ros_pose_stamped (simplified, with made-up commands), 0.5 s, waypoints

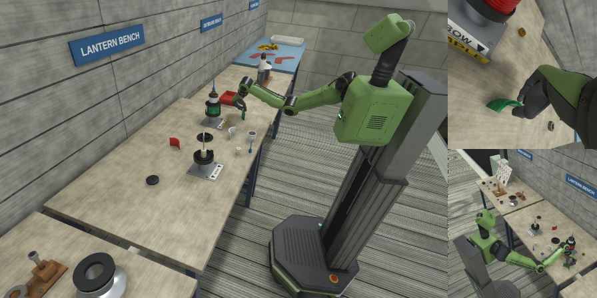R 541 -506 50, -41 -23 -88, 81 -54 -24, 11, tips 17 16 125, 20 42 118, 5 43 114, -10 38 59. Base. Camera 543 930 778, 5 -80 -59, -99 -10 5
pose: {position: {x: 0.5415, y: -0.5064, z: 0.0504}, orientation: {x: -0.842, y: -0.482, z: 0.242, w: 0.002}}
gripper: {position: 0.0113}
thumb: {thumb_x: 0.0169, thumb_y: 0.0162, thumb_z: 0.1248}
index: {index_x: 0.0197, index_y: 0.0425, index_z: 0.1180}
middle: {middle_x: 0.0052, middle_y: 0.0425, middle_z: 0.1140}
ring: {ring_x: -0.0099, ring_y: 0.0376, ring_z: 0.0588}
base: {forward: 0.0000, left: 0.0000, turn_left: 0.000}

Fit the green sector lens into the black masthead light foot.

pose: {position: {x: 0.5400, y: -0.5052, z: 0.0389}, orientation: {x: -0.842, y: -0.482, z: 0.242, w: 0.001}}
gripper: {position: 0.0098}
thumb: {thumb_x: 0.0159, thumb_y: 0.0182, thumb_z: 0.1258}
index: {index_x: 0.0197, index_y: 0.0432, index_z: 0.1184}
middle: {middle_x: 0.0052, middle_y: 0.0424, middle_z: 0.1141}
ring: {ring_x: -0.0099, ring_y: 0.0376, ring_z: 0.0587}
